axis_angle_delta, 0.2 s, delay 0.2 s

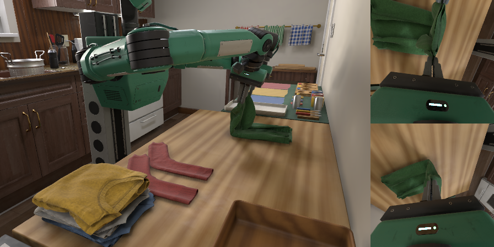R 566 -57 144, -23 21 -95, -97 0 24, 3. L 561 77 142, -23 -21 -95, -97 -1 23, 4. Base. Camera 778 -946 352, -42 85 -32, 90 44 -1

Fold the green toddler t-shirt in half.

right position: 4.0 0.1 -0.9; rotation: -0.06 1.00 0.00 2.7; gripper: 0.2
left position: 4.0 0.1 -0.8; rotation: -0.07 0.99 0.12 2.7; gripper: 0.2
base: 0.0 0.0 0.0
